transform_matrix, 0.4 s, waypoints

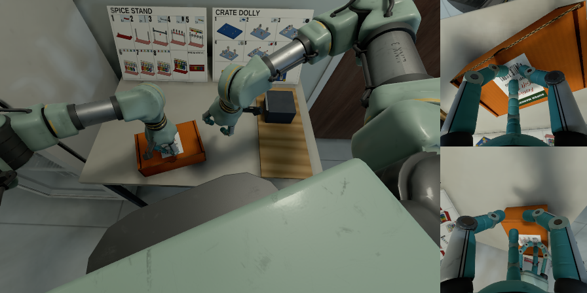R 442 -171 160, 34 6 -94, -60 78 -17, 32, tips 0 -24 147, 21 13 146, -20 12 147. L 454 14 90, 0 0 -100, 10 100 0, 19, tips 0 18 147, 15 -9 146, -15 -9 146. Base. Head -23 60. Camera 88 -27 675, 45 -19 -87, -38 -92 0
right matrix: -0.721 -0.605 0.339 0.442 -0.625 0.779 0.061 -0.171 -0.300 -0.168 -0.939 0.160; gripper: 0.032; thumb: 0.000 -0.024 0.147; index: 0.021 0.013 0.146; middle: -0.020 0.012 0.147
left matrix: -0.995 0.098 0.004 0.454 0.098 0.995 0.000 0.014 -0.004 0.001 -1.000 0.090; gripper: 0.019; thumb: 0.000 0.018 0.147; index: 0.015 -0.009 0.146; middle: -0.015 -0.009 0.146
base: 0.000 0.000 0.000
head: -0.394 1.052

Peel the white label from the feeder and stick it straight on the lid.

right matrix: -0.721 -0.604 0.338 0.443 -0.624 0.779 0.061 -0.172 -0.300 -0.167 -0.939 0.160; gripper: 0.033; index: 0.021 0.012 0.146; middle: -0.021 0.012 0.147
left matrix: -0.995 0.097 -0.004 0.452 0.097 0.995 -0.002 0.013 0.004 -0.003 -1.000 0.097; gripper: 0.020; index: 0.016 -0.009 0.147; middle: -0.015 -0.009 0.147
head: -0.392 1.052
